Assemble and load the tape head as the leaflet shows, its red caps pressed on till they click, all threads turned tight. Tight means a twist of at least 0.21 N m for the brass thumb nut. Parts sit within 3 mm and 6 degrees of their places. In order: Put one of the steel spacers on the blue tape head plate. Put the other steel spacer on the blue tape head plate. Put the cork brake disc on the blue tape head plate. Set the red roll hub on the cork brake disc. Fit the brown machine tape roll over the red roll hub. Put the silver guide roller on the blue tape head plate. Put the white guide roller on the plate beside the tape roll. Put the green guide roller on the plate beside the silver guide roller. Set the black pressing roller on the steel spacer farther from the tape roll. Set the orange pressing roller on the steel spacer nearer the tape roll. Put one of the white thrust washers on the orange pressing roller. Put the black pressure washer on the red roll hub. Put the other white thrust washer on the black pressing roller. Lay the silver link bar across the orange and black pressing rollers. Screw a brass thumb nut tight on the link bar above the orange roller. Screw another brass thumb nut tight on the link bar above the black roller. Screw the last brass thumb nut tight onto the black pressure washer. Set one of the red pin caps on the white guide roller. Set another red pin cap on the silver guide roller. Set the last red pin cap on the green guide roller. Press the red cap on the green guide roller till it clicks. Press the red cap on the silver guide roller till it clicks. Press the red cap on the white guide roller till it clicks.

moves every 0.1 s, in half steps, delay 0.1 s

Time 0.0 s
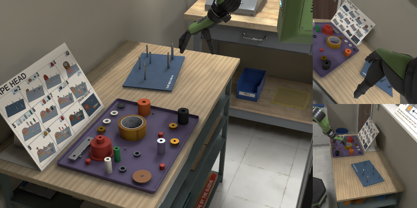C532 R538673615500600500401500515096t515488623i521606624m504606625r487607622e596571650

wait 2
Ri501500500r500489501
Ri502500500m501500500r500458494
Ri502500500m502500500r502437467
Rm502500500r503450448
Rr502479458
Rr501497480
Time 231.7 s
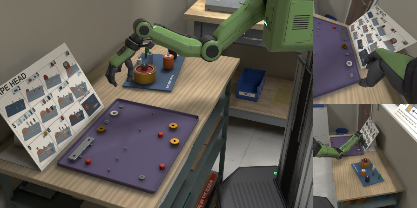C532 R461704602501600500412501452043t514518625i524576625m506576626r490540566e549677633

R469538422499490503500
R479542446499496503500
R487542468
R494532485
R498522494
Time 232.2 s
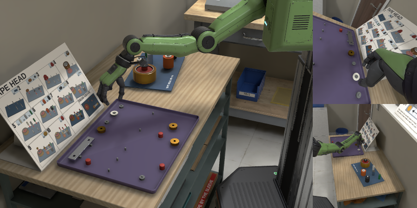C532 R456713592500600500414500449043t514518625i524576625m506576626r490540566e545668629

R500512500
hold
R500502500500500500500
hold
R500500500
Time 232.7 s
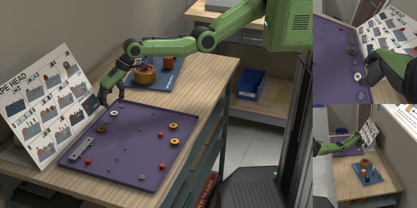C532 R456715592500600500414500449043t514518625i524576625m506576626r490540566e545668629

hold
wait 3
R502510499t501502500i500499500m500498499
R504524500t501506499i499497500m500496499r500500499
R504538500t500504500i500497500m500496500r500501500
R502544499500502500500i500499500m500499500
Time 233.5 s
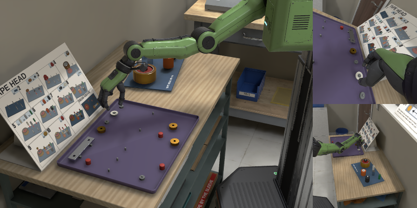C532 R457720592500600500414500449036t515522624i523573625m506573625r490540566e545669629

R500536500t500506499i500497499m500497499r500500499
R500526500500502500500t500501500i500499500m500499500r500499500
R500516500t500505499i500497500m500497500r500500499
Rt500497501i500500501m500500501r500500501
R498502501
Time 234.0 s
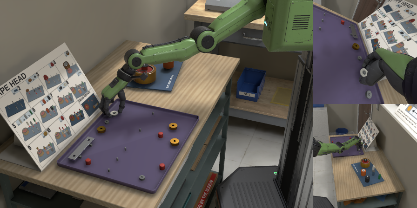C532 R457726592500600500413500450030t515525624i524571625m506570625r490540565e545668630

hold
Rt500499500
hold
Rt500506500i500494500m500495500
hold
Rt500506500i500493500m500494500
Rt500501500i500493500m500499500
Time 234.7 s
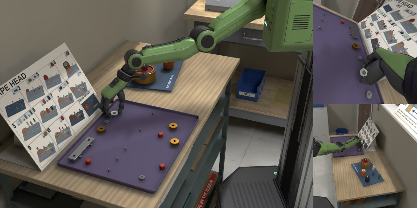C532 R457726592500600500413500451025t515526625i524566626m506567626r490540566e545667630

Rt500502499i500498499m500498499
Rt500508498i499498499m500497499r500500499
Rt501513497i499497498m500495498r500500497
Rt501511498
Rt501509498r500500497
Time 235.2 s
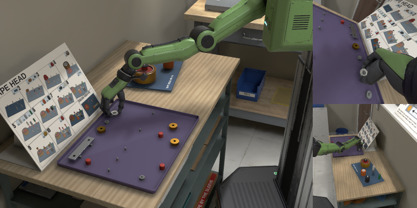C532 R457726592500600500413500451023t515528624i524565625m506566626r490540564e545667630

Rr500500497
Rr500500497
hold
Rt501510497i500495499r500501497
R500498500
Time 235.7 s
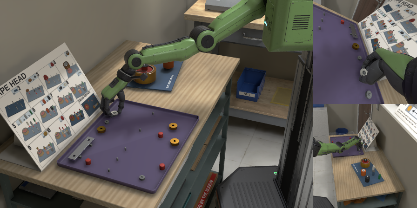C532 R457726592500600500413500451023t515528624i524565625m506566625r490541560e545667630

R500490500r500501497
R502478499i499495499r500501498
R503462501500498500500
R502450506
R508436520t501511498m500494498r500501499
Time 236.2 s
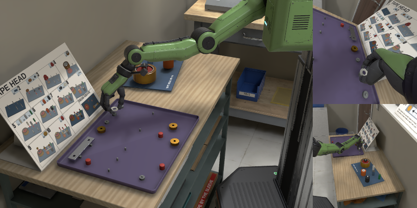C532 R457719592500600500414500450023t515528624i524565625m506566625r490542557e546669629

R517430538
R529438562500506500500
R538448580500510500500t501512497i499494499
R542462589500514500500
R541470591500518500500i499494498
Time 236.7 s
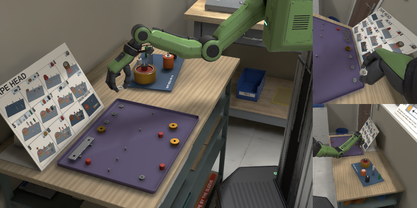C532 R465703609499600500410499455023t515528624i524564626m506566625r490543556e553682634

R542478595501522497500
R543484597501524497500
R543490597499528498500
R544494599499530498500
R544498599501532497500
